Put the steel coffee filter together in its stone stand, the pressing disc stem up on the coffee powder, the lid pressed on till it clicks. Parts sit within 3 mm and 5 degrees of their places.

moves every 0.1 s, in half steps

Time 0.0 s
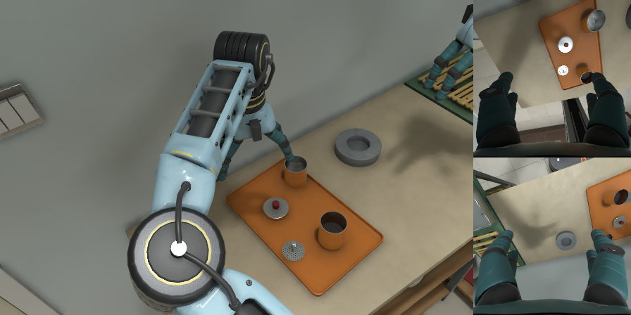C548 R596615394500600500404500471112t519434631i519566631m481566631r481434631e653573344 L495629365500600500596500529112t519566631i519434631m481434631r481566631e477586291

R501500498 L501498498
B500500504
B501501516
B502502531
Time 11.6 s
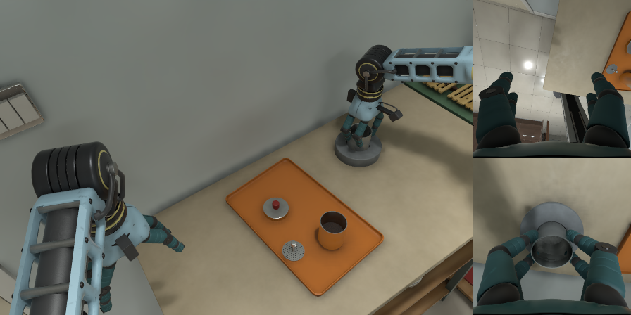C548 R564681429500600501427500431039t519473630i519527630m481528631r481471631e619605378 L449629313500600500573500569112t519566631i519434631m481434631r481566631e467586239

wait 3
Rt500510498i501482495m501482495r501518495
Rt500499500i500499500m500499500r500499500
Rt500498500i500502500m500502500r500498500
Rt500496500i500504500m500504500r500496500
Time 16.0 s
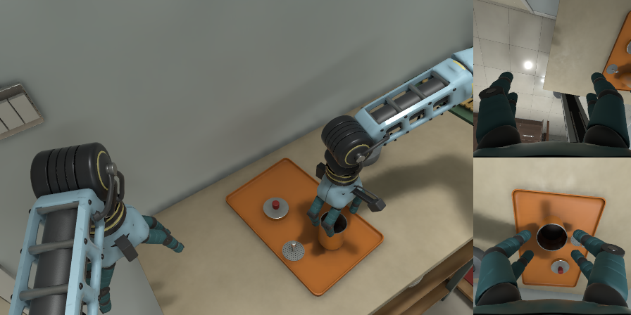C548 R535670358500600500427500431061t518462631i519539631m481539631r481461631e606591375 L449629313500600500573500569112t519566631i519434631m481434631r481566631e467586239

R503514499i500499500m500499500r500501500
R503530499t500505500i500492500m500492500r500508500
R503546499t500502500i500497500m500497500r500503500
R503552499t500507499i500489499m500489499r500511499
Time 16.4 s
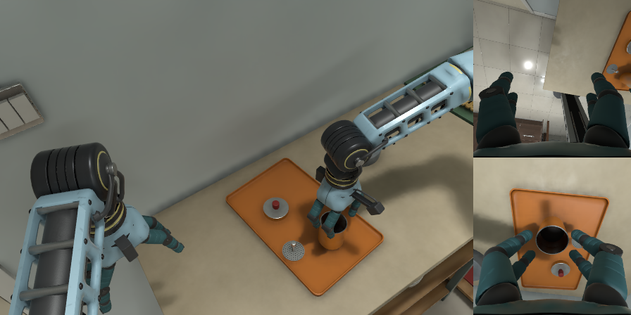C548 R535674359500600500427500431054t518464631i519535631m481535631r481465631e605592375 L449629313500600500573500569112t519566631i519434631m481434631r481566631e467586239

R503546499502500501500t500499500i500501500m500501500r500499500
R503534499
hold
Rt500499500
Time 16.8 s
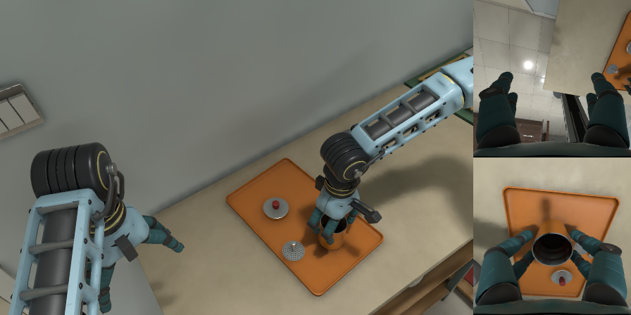C548 R535680359500600500427500431055t518464631i519535631m481535631r481465631e604595375 L449629313500600500573500569112t519566631i519434631m481434631r481566631e467586239

hold
Rr500499500
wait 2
Rt500510500i500495500m500495500r500505500
hold
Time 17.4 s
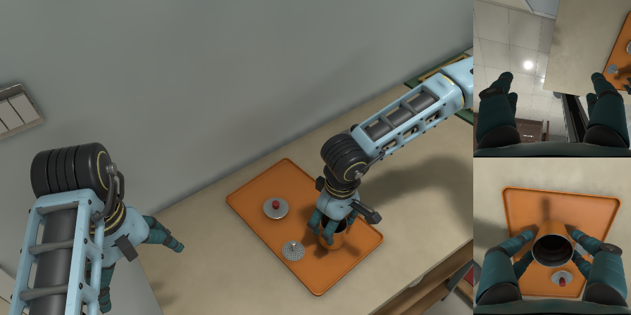C548 R535680359500600500427500431050t518468631i519534631m481534631r481466631e604595375 L449629313500600500573500569112t519566631i519434631m481434631r481566631e467586239

Rt500505500m500495500
Ri500495500m500495500r500505500
Ri500500501m500500499r500505500
Ri500501500m500501500r500505500
Rt500507499i500492499m500491499r500508499
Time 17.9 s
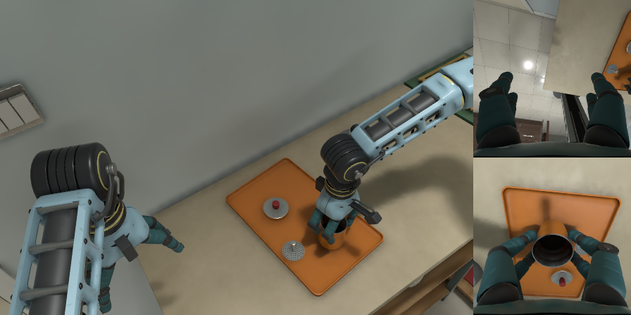C548 R535680359500600500427500431046t518470631i519532631m481533631r481470631e604595375 L449629313500600500573500569112t519566631i519434631m481434631r481566631e467586239

Rt500517496i500474493m500473493r500524493
Rt500526491i500460484m500460484r500537484
Rt500526490i500460482m500460482r500539482
Rt500523491i500465485m500464485r500535485
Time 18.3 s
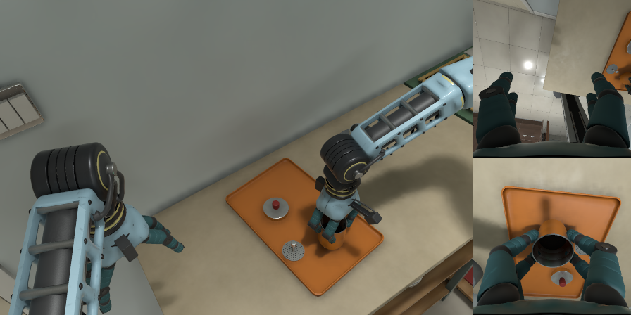C548 R535680359500600500427500431038t519474630i519528631m481529631r481473631e604595375 L449629313500600500573500569112t519566631i519434631m481434631r481566631e467586239

Rt499520493i500468487m500468487r500531487
Rt499518494i500470489m500470489r500529489
Rt499517495i500472490m500471490r500527490
Rt499516495i500473490m500472490r500526490
Rm500473491r500526491
R501496498i500473491
R503482499
R504466505
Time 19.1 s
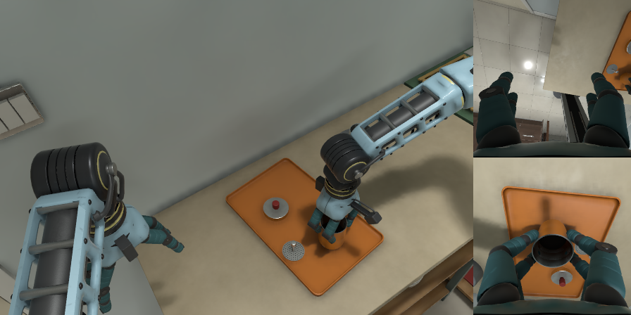C548 R535680359500600500427500431039t519474630i519529631m481529631r481473631e604595375 L449629313500600500573500569112t519566631i519434631m481434631r481566631e467586239

R513450525
R522442550
R536444580e557488501
R546450606e564494501
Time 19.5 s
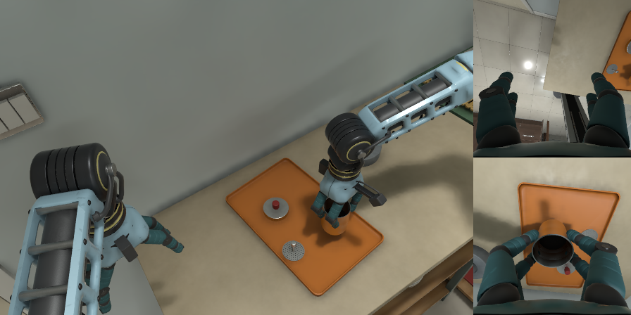C548 R538672365500600500427500431039t519474630i519529631m481529631r481473631e610593376 L449629312500600500573500569112t519566631i519434631m481434631r481566631e467586239

R553456620e562498500
R556458627
R558458628
R558458628
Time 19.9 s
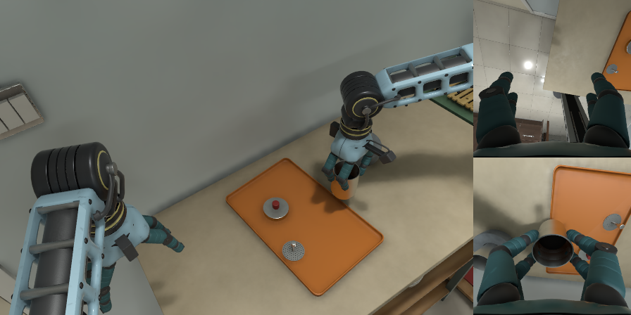C548 R546665385499600500427499431039t519474630i519529631m481529631r481473631e621593376 L449629313500600500573500569112t519566631i519434631m481434631r481566631e467586239

R558458628501500498500
R557460630
R557460630
R556464627
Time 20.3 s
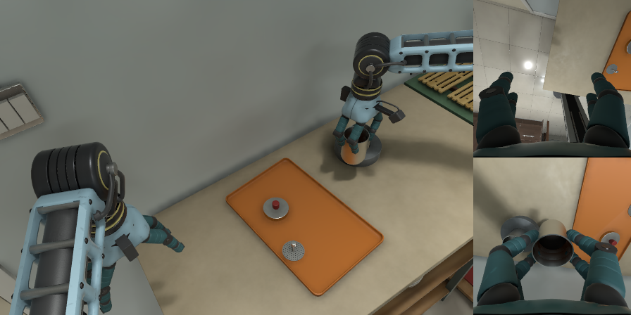C548 R554658406500600499428499431039t519474630i519529631m481529631r481473631e624594376 L449629313500600500573500569112t519566631i519434631m481434631r481566631e467586239

R552472619
R548484607
R538504584
R529520562
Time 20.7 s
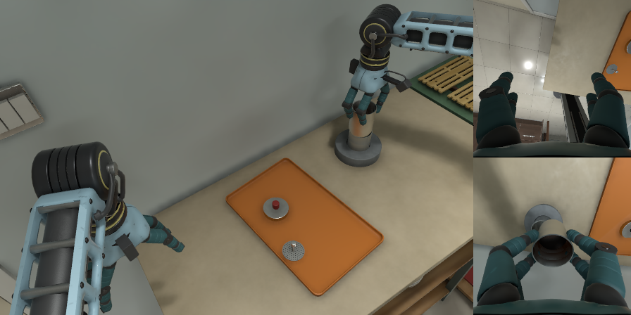C548 R562655424500600499428499431039t519474630i519529631m481529631r481473631e622596376 L449629313500600500573500569112t519566631i519434631m481434631r481566631e467586239

R517526537
R510526518
R503516507
hold
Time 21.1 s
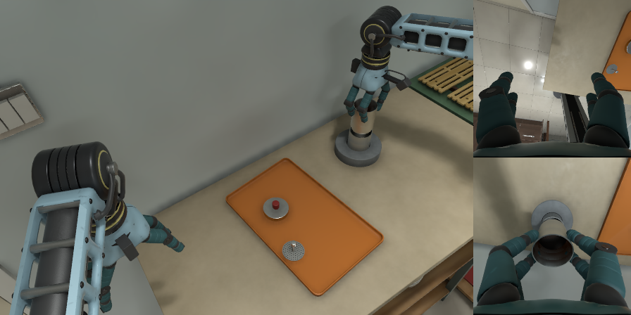C548 R564660429500600500428500431039t519474630i519529631m481529631r481473631e620598377 L449629313500600500573500569112t519566631i519434631m481434631r481566631e467586239

hold
hold
Rt499515496i501474491m501473491r501526491
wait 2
Ri501474491m501473491r501526491
R500496496i501474491m501473491r501526491
Ri501474491m501473491r501526491
Ri501474491m501473491r501526491
R500498496i501474491m501473491r501526491
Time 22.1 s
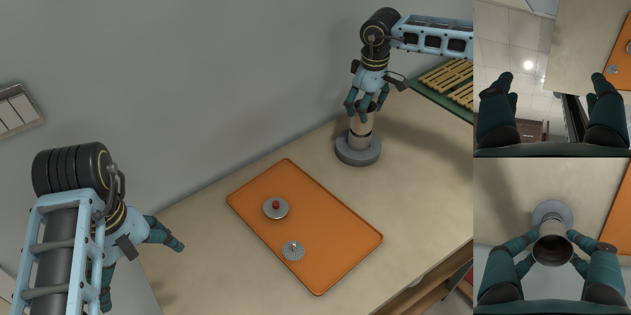C548 R564660429500600500427500431039t519473630i519528631m481529631r481473631e620598377 L449629313500600500573500569112t519566631i519434631m481434631r481566631e467586239

Ri501474491m501473491r501526491
Ri501474491m501473491r501526491
Ri501474491m501473491r501526491
R502500497i501474491m501473491r501526491
R502504497i501474491m501473491r501526491
R502506497i502474491m502473491r502526491
R502508497i502474491m502473491r502526491
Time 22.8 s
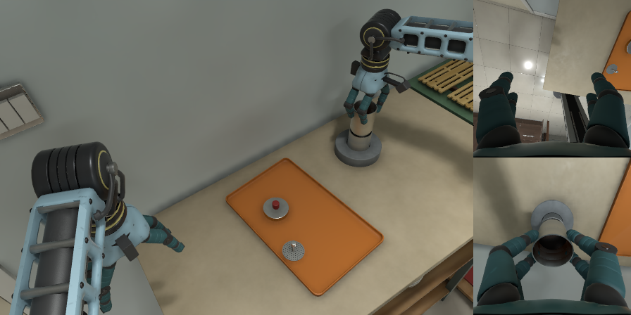C548 R564661429500600500427500431039t519473630i519528631m481529631r481473631e620598377 L449629313500600500573500569112t519566631i519434631m481434631r481566631e467586239

R502510497i502474491m502473491r502526491
R500510496i502474491m502473491r502526491
R500510496i502474491m502473491r502526491
R499510497i502474491m502473491r502526491
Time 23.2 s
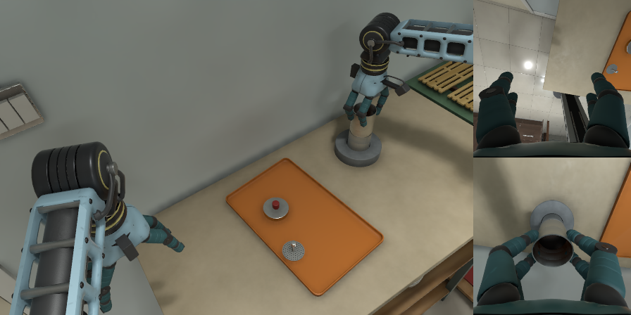C548 R564663429500600500427500431039t519473630i519528631m481529631r481473631e620599377 L449629313500600500573500569112t519566631i519434631m481434631r481566631e467586239

R501512498i502474491m502473491r502526491e490500501
R501512498i502474491m502473491r502526491
R502508497i502474491m502473491r502526491
Ri502474491m502473491r502526491
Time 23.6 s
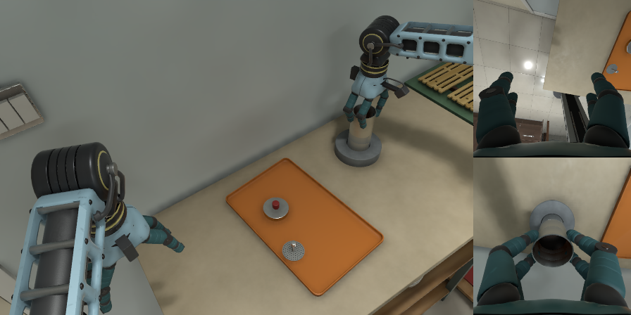C548 R564664429500600500428500431039t519473630i519528631m481529631r481472631e620599377 L449629312500600500573500569112t519566631i519434631m481434631r481566631e467586239

Ri502474491m502473491r502526491
R501506498i502474491m502473491r502526491
Ri502474491m502473491r502526491
Ri502474491m502473491r502526491
R501498498i502474491m502473491r502526491
Ri502474491m502473491r502526491
Ri502474491m502473491r502526491
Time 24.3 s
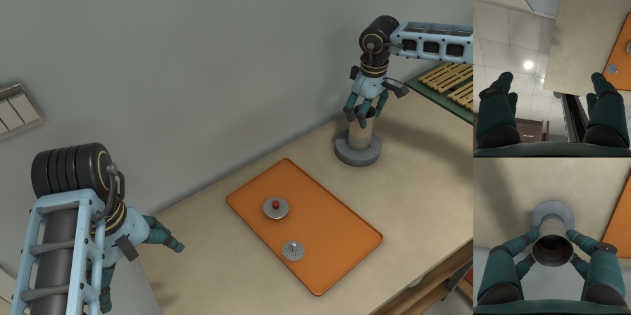C548 R564664429500600500428500431039t519473630i519528631m481529631r481472631e620599377 L449629313500600500573500569112t519566631i519434631m481434631r481566631e467586239

Ri502474491m502473491r502526491
Ri502474491m502473491r502526491
Ri502474491m502473491r502526491
Rt499511498i502481495m502481495r501519495
Rt500503499i500494499m500494499r500505499
R500498496t500499500i500501500m500501500r500499500
R500496496t500497500i500503500m500503500r500497500
R501490498t500495500i500505500m500505500r500495500
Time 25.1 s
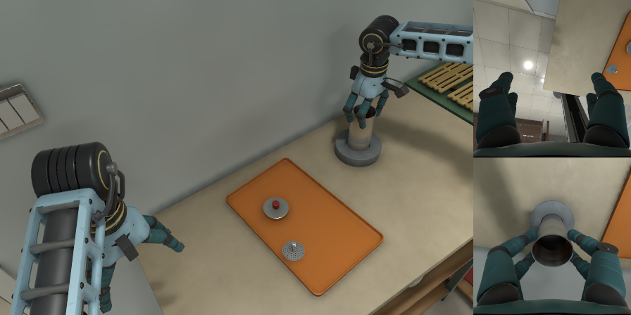C548 R564664429500600500427500431045t519470631i519531631m481532631r481469631e620599377 L449629313500600500573500569112t519566631i519434631m481434631r481566631e467586239

R501474498t500490500i500509500m500509500r500491500
R501458498i500508500m500509500r500491500
R500450496t499495500i500505500m500504500r500495500
R500452496i500501500
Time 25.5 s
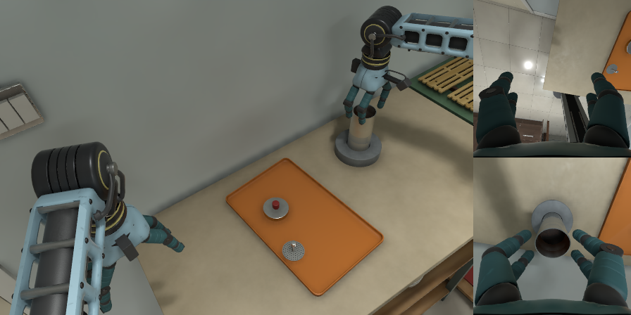C548 R564658429500600500427500431060t519462631i519538631m481539631r481462631e620597377 L449629313500600500573500569112t519566631i519434631m481434631r481566631e467586239

R500466496m500499500
R501480498
R501492498m500499500
hold
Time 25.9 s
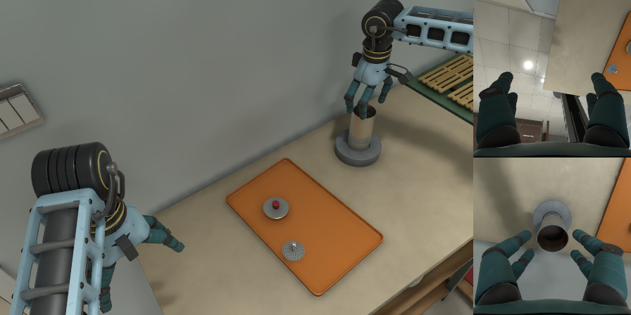C548 R564655429500600500427500431060t518462631i519538631m481538631r481462631e620596376 L449629313500600500573500569112t519566631i519434631m481434631r481566631e467586239

hold
R499484494t500507501i500493500m500493500r500507500
R494470487t500512501i500488500m500488500r500512500
R480460468t500512500i500488500m500488500r500512500
R463462447t500512500i500488500m500488500r500512500
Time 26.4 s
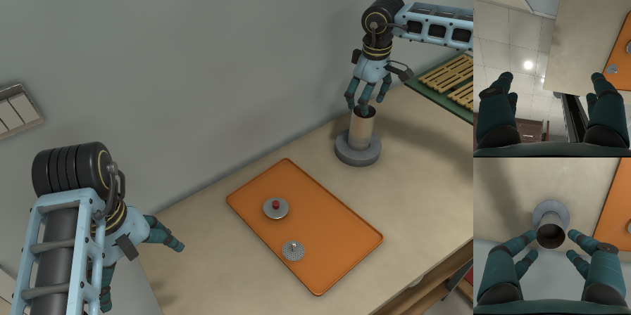C548 R563652428500600500428500431041t518472631i519529631m481530631r481470631e620594376 L449629313500600500573500569112t519566631i519434631m481434631r481566631e467586239

R446480425t500506500i500495500m500495500r500505500
R434498407t500505500i500494500m500495500r500505500
R426518397t500503499i500496499m500496499r500504499
R424530393t500509497i500485496m500485496r500515496e472492499
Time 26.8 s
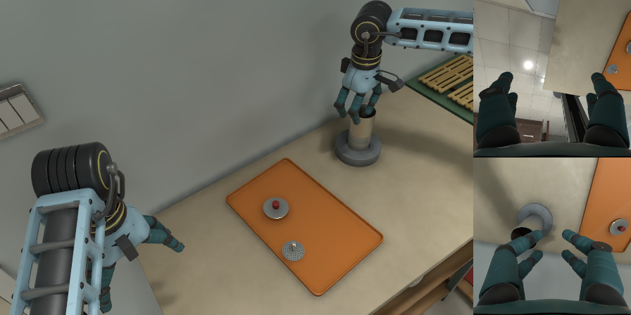C548 R553650415500600501427501431027t518479631i519522631m481523631r481477631e620592375 L449629313500600500573500569112t519566631i519434631m481434631r481566631e467586239

R424538393t500504499i500495499m500495499r500505499e462492499
R424540393t500508498i500488496m500488496r500512496
R424542393t500496502i500505502m500505502r500495502
R424542393i500506502
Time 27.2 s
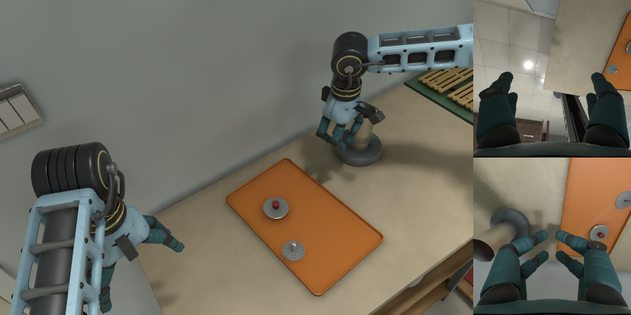C548 R542655400501600501427501431011t518486629i519513629m481513629r481487629e613591375 L449629313500600500573500569112t519566631i519434631m481434631r481566631e467586239

R424542393
R424542393498500503500
R424542393
R424542393
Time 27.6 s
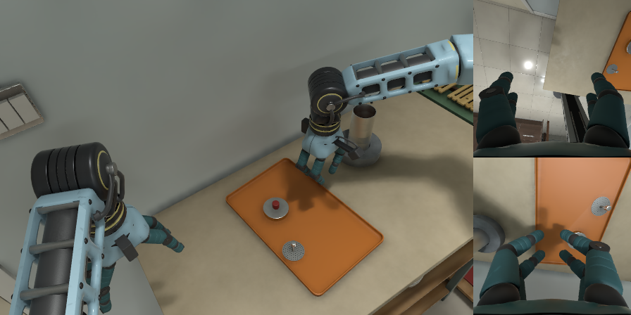C548 R529663381500600501427501431023t518480631i519520631m481520631r481480631e603591374 L449629313500600500573500569112t519566631i519434631m481434631r481566631e467586239

R424542393e413506480
R424542396
R431542403
R438542415
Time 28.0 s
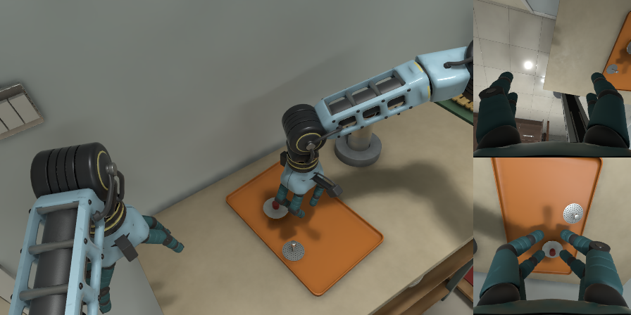C548 R516670365500600500427500431023t518480631i519520631m481520631r481480631e590592371 L449629313500600500573500569112t519566631i519434631m481434631r481566631e467586239

R454542435
R468544453
R482538472
R493530486
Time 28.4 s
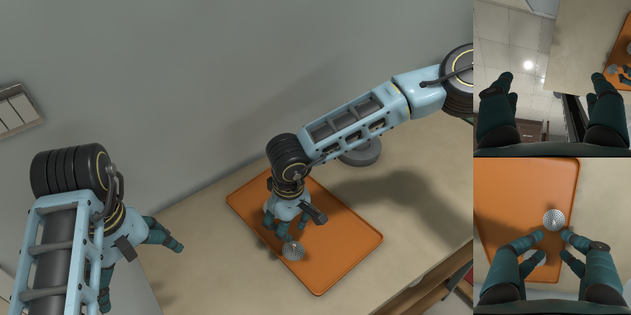C548 R510677356500600500427500431023t518480631i519520631m481520631r481480631e582596368 L449629312500600500573500569112t519566631i519434631m481434631r481566631e467586239

R499518494
hold
hold
hold
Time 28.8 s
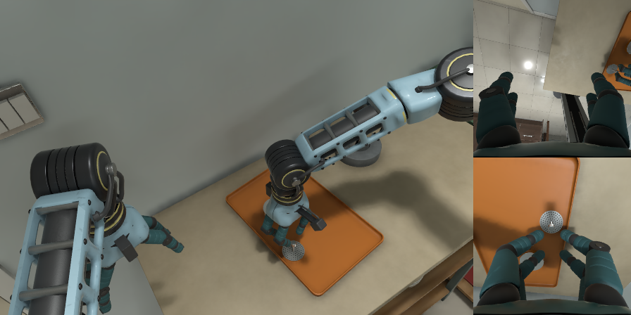C548 R509679356500600500427500431023t518480631i519520631m481520631r481480631e581597367 L449629312500600500573500569112t519566631i519434631m481434631r481566631e467586239

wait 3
R503500502
R505500503
hold
hold
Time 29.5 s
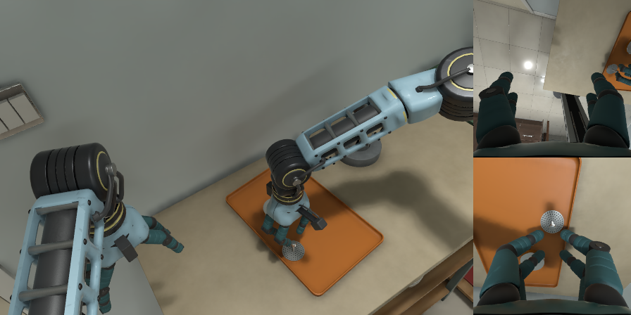C548 R510679356499600500427499431023t518480631i519520631m481520631r481480631e581597368 L449629312500600500573500569112t519566631i519434631m481434631r481566631e467586239

hold
hold
R503508499t500503499i500496499m500496499r500504499
R503518499t500507498i500489497m500490497r500510497
R503528499t500504499i500495499m500495499r500505499
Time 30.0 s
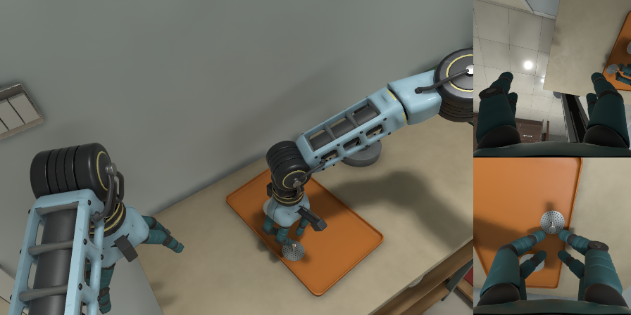C548 R510681356499600500427500431014t518484630i519515630m481515630r481485630e581598368 L449629312500600500573500569112t519566631i519434631m481434631r481566631e467586239

R503532499501500498500t500507498i500490497m500490497r500510497
R504528498t500497501i500504501m500504501r500496501
R504520498i500505502m500505502r500495502
R503510499m500506502
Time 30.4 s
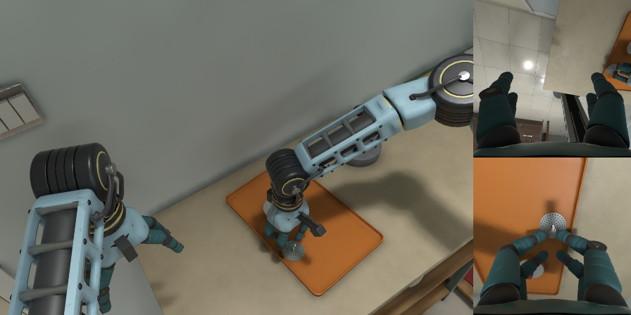C548 R510685356500600500427500431016t518483631i519515630m481516630r481484630e580600367 L449629312500600500573500569112t519566631i519434631m481434631r481566631e467586239

hold
hold
hold
Rt500505500i500495500m500496500r500505500
hold
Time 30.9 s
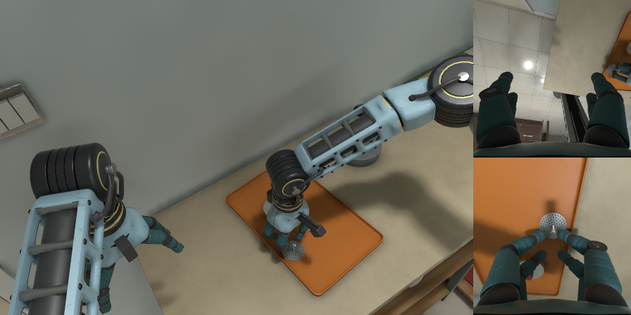C548 R510686356500600500427500431015t518485631i519516631m481516631r481484631e579600367 L449629312500600500573500569112t519566631i519434631m481434631r481566631e467586239

Ri500494500m500496500r500505500
Rt500505500i500494500m500496500r500505500
Rt500503500i500499500m500496500r500505500
Rt501500500m500496500r500505500
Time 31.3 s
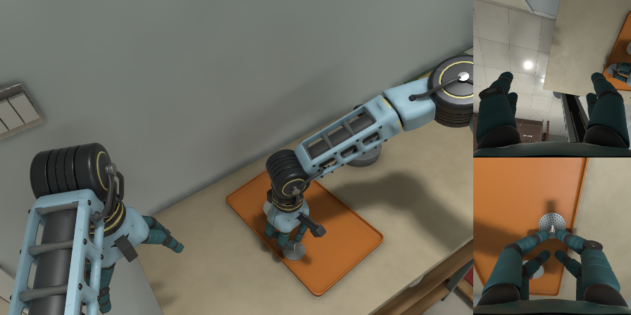C548 R510686356500600500427500431009t518488632i519513632m481511631r481490631e579600367 L449629312500600500573500569112t519566631i519434631m481434631r481566631e467586239

Rm500496500r500505500
R501500498m500496500r500505500
Rm500496500
Rm500496500
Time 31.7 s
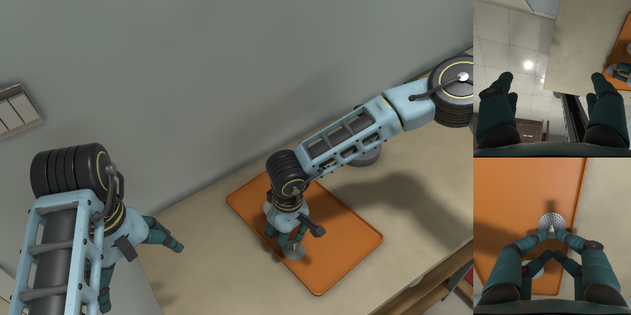C548 R510686356500600500427500431010t519487631i519513632m481508631r481494632e579600367 L449629312500600500573500569112t519566631i519434631m481434631r481566631e467586239

Rt500505498i500492497m500495498r500506497
Rt499509496i500486494m500489494r500512493
Rt499512495i500482492m500485492r500517491
hold
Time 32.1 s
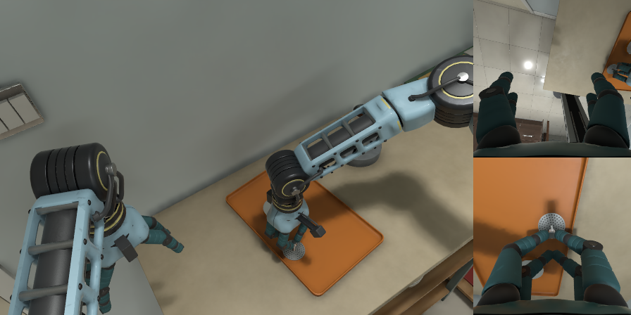C548 R510686356500600500427500431007t518489630i519511631m481506631r481495631e579600367 L449629312500600500573500569112t519566631i519434631m481434631r481566631e467586239

Rt500510496r500515492
hold
hold
R504482500
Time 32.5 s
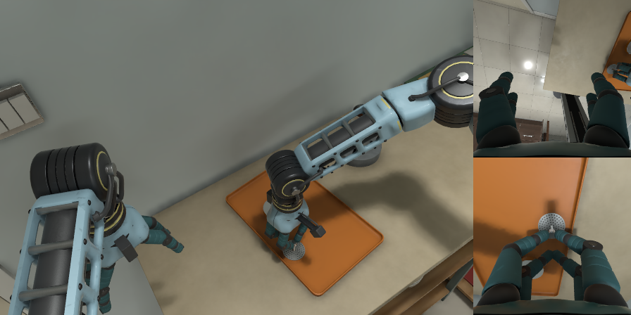C548 R510686356500600500427500431007t518489630i519511631m481506631r481495631e579600367 L449629312500600500573500569112t519566631i519434631m481434631r481566631e467586239

R507464504
R516446520
R529434540
R549432565
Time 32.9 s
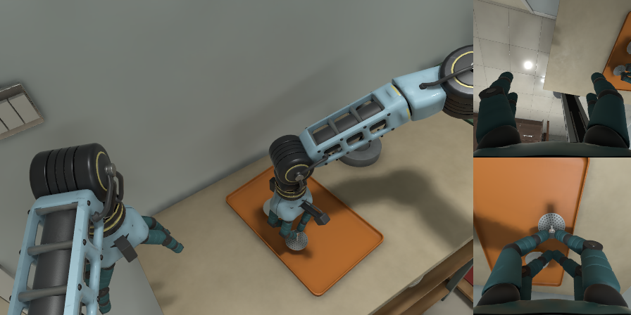C548 R512678360500600500427500431007t518489630i519511631m481506631r481495631e583597369 L449629312500600500573500569112t519566631i519434631m481434631r481566631e467586239

R562434588
R572438599
R575438605
R576438607
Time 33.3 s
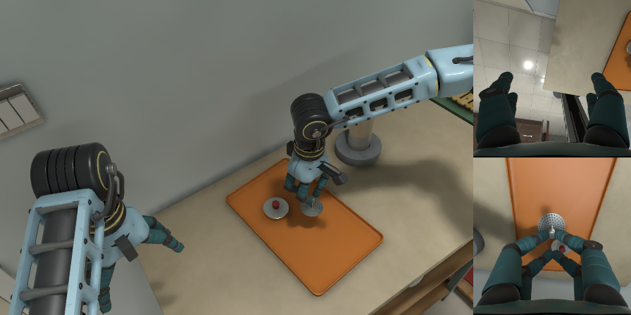C548 R521669373500600500427500431006t518489630i519511631m481506631r481495631e596593373 L449629313500600500573500569112t519566631i519434631m481434631r481566631e467586239

R576438607
R576438607e562488507
R575438608e554490504
R575440608e547492502
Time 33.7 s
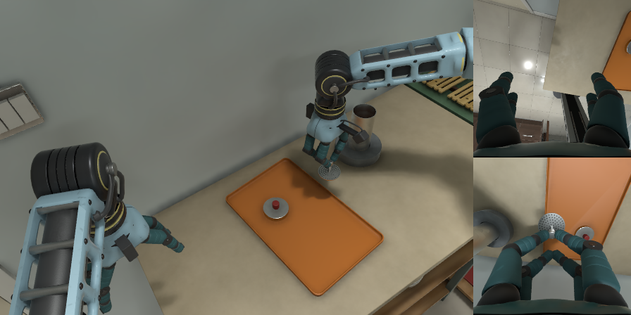C548 R534658393499600500427500431006t518489630i519511631m481506631r481495631e608591375 L449629313500600500573500569112t519566631i519434631m481434631r481566631e467586239

R575438608500500500500e539496502
R578440608e533496500
R578440608
R577444609
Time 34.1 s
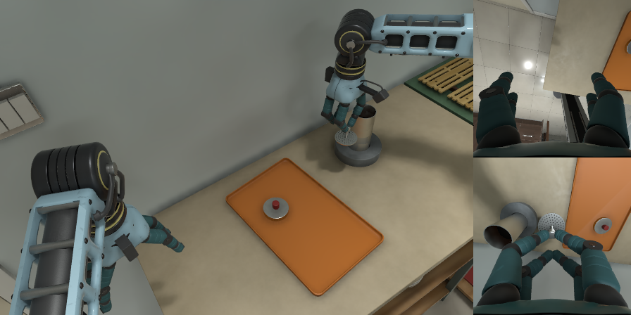C548 R546648411499600499428499431006t518489630i519511631m481506631r481495631e614590375 L449629313500600500573500569112t519566631i519434631m481434631r481566631e467586239

R577448609
R572464602
R567482591i499483492
R552506571i499483492
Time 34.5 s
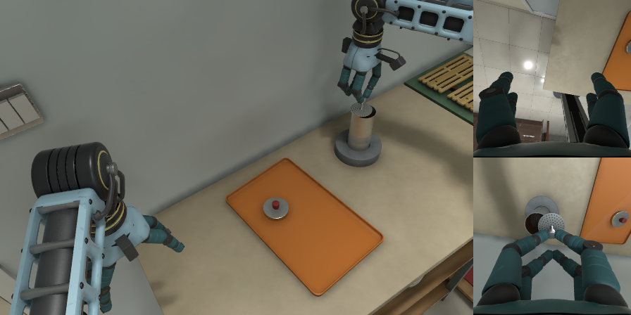C548 R557643427499600499428498431006t518489630i519511631m481506631r481495631e615591375 L449629313500600500573500569112t519566631i519434631m481434631r481566631e467586239

R538526551i499483492
R522532529i499483492
R511530512i498483492
R505518503i498483492
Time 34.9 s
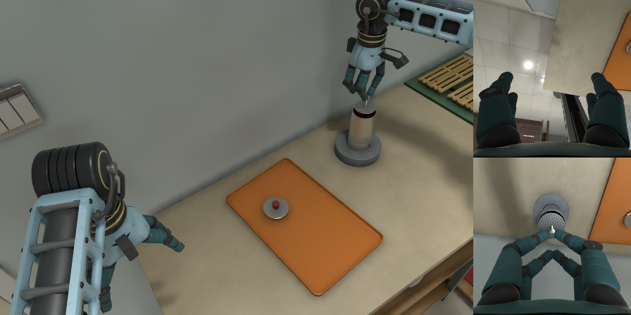C548 R561648432499600499428499431006t518489630i519511631m481506631r481495631e613594376 L449629313500600500573500569112t519566631i519434631m481434631r481566631e467586239

Ri498483492
Ri498483492
Ri498483492
Ri498483492
Ri498483492
Ri498483492
Ri498483492
R500498496i498483492
Ri498483492
R500498496i498483492
Ri498483492
Ri498483492
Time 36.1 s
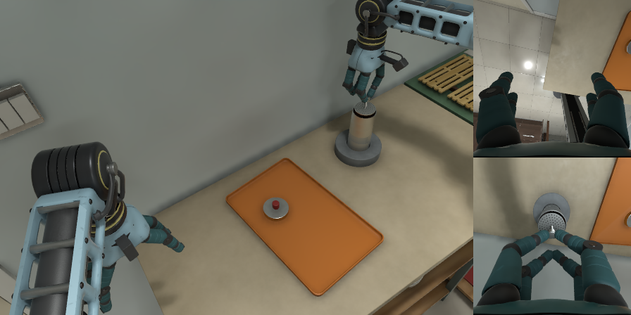C548 R561648432500600500427500431006t518489630i519511631m481506631r481495631e614594376 L449629313500600500573500569112t519566631i519434631m481434631r481566631e467586239

Ri498483492
Ri498483492
R500500496i498483492
R500506496i498483492
R500510496i497483492
R500514496i497483492
R500518496i497483492
